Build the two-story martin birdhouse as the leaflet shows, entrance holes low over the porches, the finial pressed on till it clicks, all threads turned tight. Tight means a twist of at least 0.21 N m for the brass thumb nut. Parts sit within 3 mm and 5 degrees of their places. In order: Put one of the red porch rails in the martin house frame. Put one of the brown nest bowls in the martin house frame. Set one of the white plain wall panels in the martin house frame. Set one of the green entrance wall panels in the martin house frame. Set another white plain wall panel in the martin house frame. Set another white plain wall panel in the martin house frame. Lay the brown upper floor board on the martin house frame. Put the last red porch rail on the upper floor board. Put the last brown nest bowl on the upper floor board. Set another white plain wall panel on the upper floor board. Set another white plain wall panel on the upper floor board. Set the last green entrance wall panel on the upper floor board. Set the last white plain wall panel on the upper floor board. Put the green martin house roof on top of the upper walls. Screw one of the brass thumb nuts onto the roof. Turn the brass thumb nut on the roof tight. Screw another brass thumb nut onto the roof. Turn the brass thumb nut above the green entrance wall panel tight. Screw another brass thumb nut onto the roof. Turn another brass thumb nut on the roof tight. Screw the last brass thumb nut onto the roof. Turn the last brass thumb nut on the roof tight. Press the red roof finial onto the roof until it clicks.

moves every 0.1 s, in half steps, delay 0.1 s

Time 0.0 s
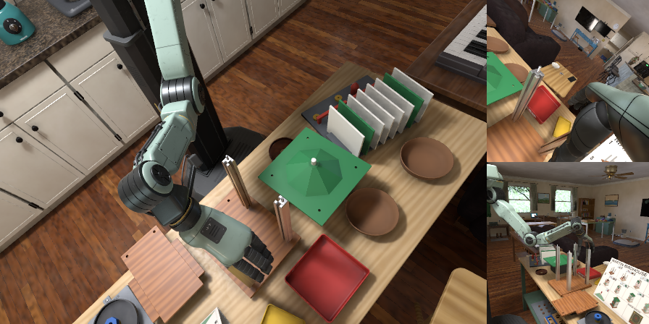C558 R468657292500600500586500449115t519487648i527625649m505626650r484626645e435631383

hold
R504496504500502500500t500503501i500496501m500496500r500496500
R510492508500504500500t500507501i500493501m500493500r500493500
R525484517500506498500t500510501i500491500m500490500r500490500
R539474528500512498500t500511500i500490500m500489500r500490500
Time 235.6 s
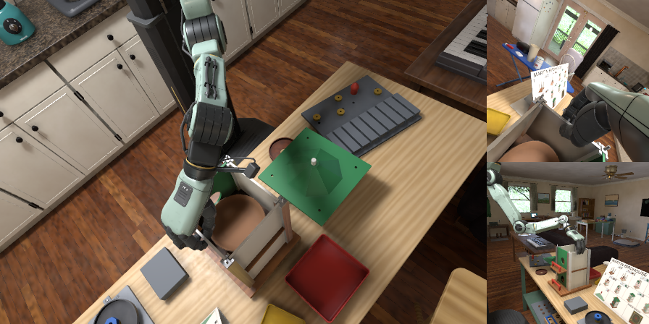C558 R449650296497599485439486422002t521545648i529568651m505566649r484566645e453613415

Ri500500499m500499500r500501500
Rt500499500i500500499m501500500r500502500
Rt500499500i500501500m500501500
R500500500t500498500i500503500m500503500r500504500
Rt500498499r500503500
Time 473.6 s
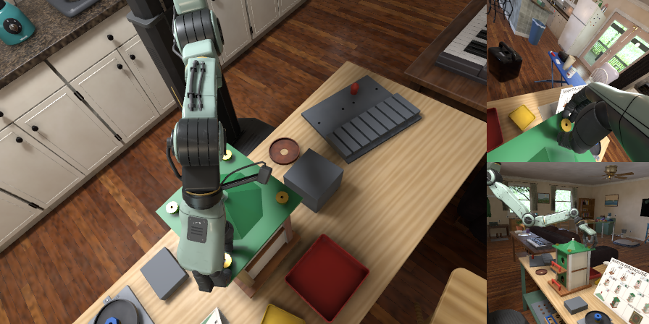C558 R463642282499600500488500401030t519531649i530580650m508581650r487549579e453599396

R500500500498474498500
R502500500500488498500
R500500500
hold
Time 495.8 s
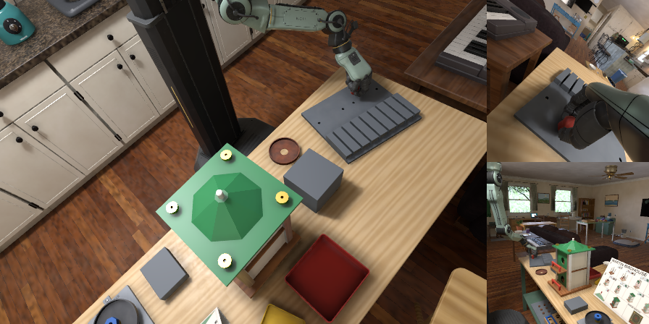C558 R568717454500600501557500418017t520539649i531574650m508576650r487549572e469624468

R500488500
R498478500t500510497r500501497
R500468496
R499460488
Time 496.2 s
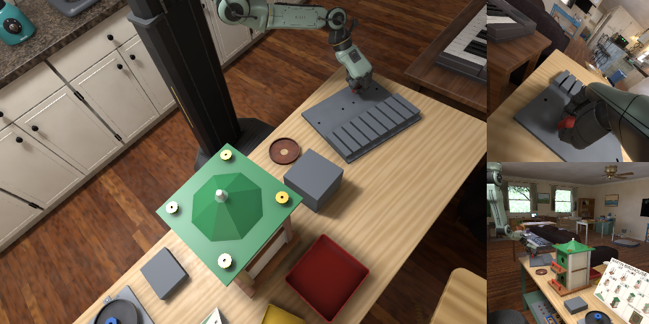C558 R568713453500600501557500418017t520539649i531573650m508576650r487550569e467624468

R500452466500498500500t500511497r500502498
R502446444502494500500t500512497
R498438420502492502500i499495499
R496432404502490502500t501514496i499494498m499492497
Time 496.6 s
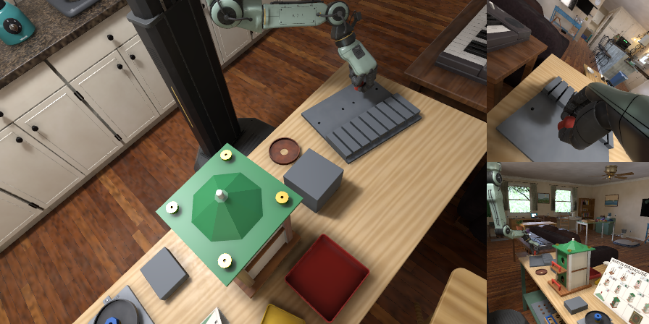C558 R568703444500600502560501420017t519539649i531573650m508576650r487552567e463625466

R489432396502490502500t501515495
R485432395502490502500
R481432397502490500500m500491497
R475432397500490500500i499493498
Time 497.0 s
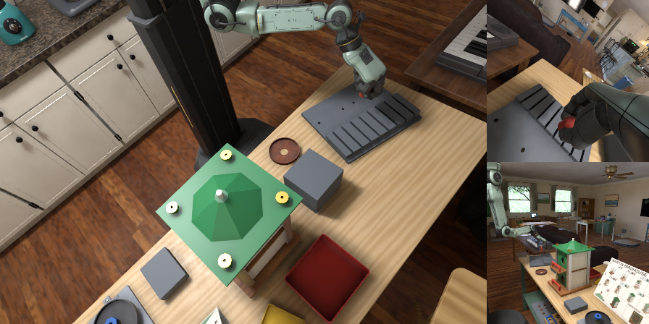C558 R565686419499600505567504425016t519539648i531573650m508576650r487552567e460625462

R469432397500490502500
R467434397502490502500
R462436400502490502500
R458434402502490504500
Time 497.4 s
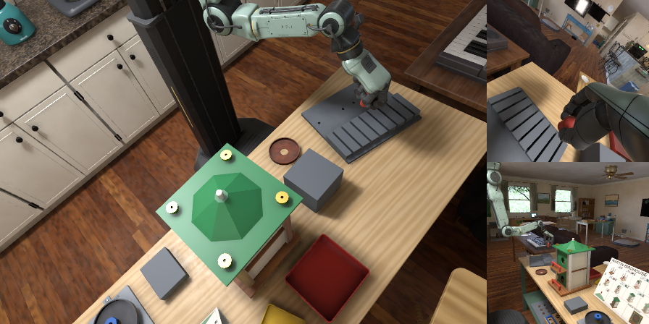C558 R558671396498600506572506431016t519539648i531573650m508576650r487552567e462625456

R454434404502490504500
R448436404502490502500
R442436406502490502500
R440436411502490504500
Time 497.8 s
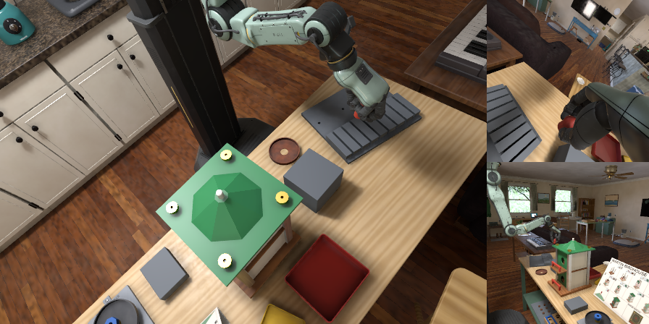C558 R546656375496600508578508437016t519539648i531573650m508576650r487552567e465622446

R436436413502490504500
R432438415502490502500
R428440417502490502500
R424442419502492504500
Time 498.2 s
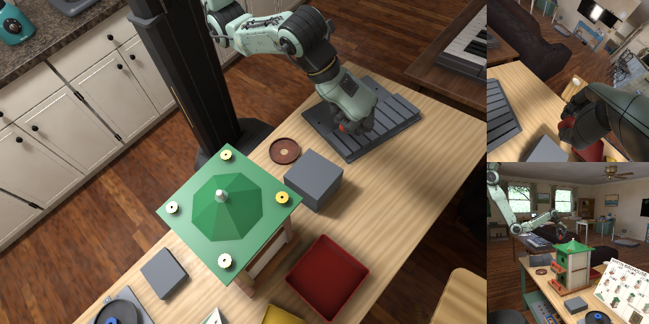C558 R533644359495599509582509443016t519539648i531573650m508576650r487552567e467619435

R421442423502492504500t500514496
R417442426502490502500
R413444430500490502500
R409446432500492502500
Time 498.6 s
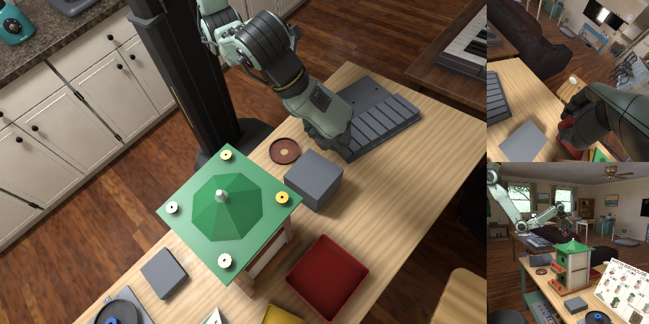C558 R513630340493599509586511450016t519539648i531573650m508576650r487552567e463612416

R405452434500492500500
R399458436498492500500
R395466441496494498500
R391472443494494496500
